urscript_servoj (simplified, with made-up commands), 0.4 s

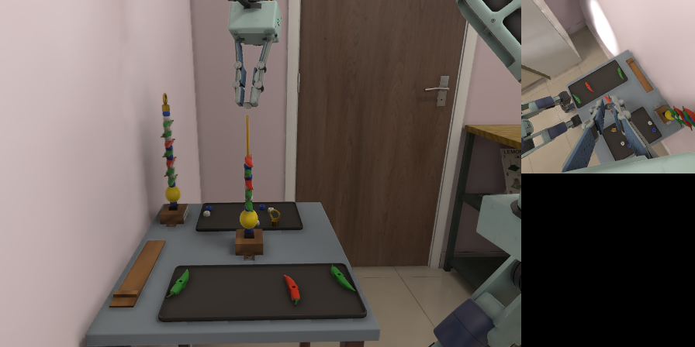R joints 48 36 23 59 12 91 -99, 542 -231 1099, 15 39 -91, 94 -35 0, 17. Torso joints 286. Camera 598 501 1170, -10 -95 -30, -99 11 0
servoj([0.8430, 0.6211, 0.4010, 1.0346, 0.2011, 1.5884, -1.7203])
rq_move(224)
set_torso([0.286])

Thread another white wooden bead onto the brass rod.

servoj([0.8478, 0.6200, 0.3998, 1.0769, 0.2012, 1.5498, -1.7335])
rq_move(234)
